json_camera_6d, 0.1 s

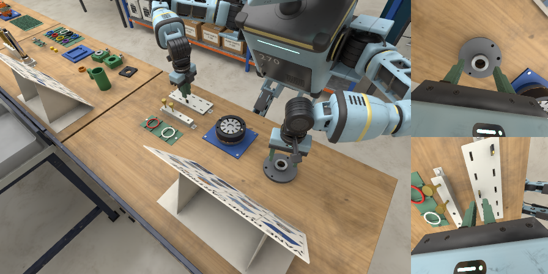R -82 -188 977, 7 63 77, 61 -64 47, 16. L 256 76 748, 7 64 77, -94 -23 27, 66. Base. Camera 1522, -7 -63 -77
{"right": {"position": [-0.082, -0.188, 0.977], "rotation": [-0.786, -0.442, 0.432, 0.614, -0.636, 0.467], "gripper": 0.016}, "left": {"position": [0.256, 0.076, 0.748], "rotation": [-0.347, 0.735, -0.583, -0.936, -0.228, 0.270], "gripper": 0.066}, "base": [0.000, 0.000, 0.000]}

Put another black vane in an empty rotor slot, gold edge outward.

{"right": {"position": [-0.084, -0.177, 0.999], "rotation": [-0.781, -0.451, 0.433, 0.622, -0.633, 0.462], "gripper": 0.016}, "left": {"position": [0.256, 0.076, 0.748], "rotation": [-0.347, 0.735, -0.582, -0.935, -0.228, 0.270], "gripper": 0.066}, "base": [0.000, 0.000, 0.000]}
